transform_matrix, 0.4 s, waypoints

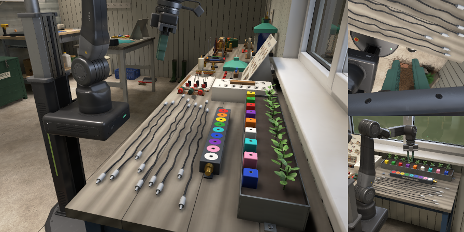R 437 -204 1141, -19 -8 -98, 40 -92 -1, 19. Base. Camera 678 -957 1278, -24 89 -39, 97 25 -1
matrix: 0.898 0.397 -0.192 0.437 0.390 -0.918 -0.077 -0.204 -0.207 -0.006 -0.978 1.141; gripper: 0.019
base: 0.000 0.000 0.000

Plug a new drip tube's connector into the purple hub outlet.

matrix: 0.634 0.725 -0.268 0.480 0.664 -0.688 -0.292 -0.238 -0.396 0.007 -0.918 1.085
